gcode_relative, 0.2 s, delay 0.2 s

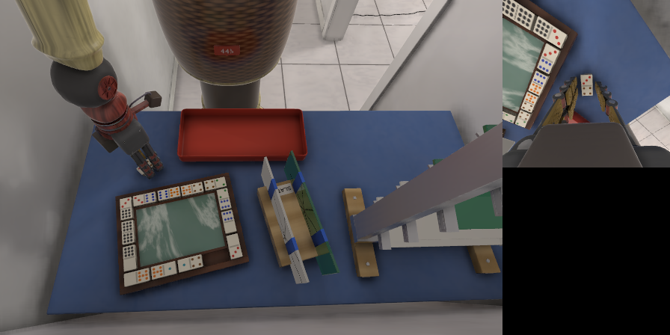R 432 -202 788, 0 0 -100, -71 -70 0, 39. Base. Camera 719 15 1374, -41 5 -91, 5 100 4

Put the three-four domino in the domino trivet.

G91 G1 X0.0 Y0.0 Z0.0 A0.0 B0.0 C0.0 S17.3
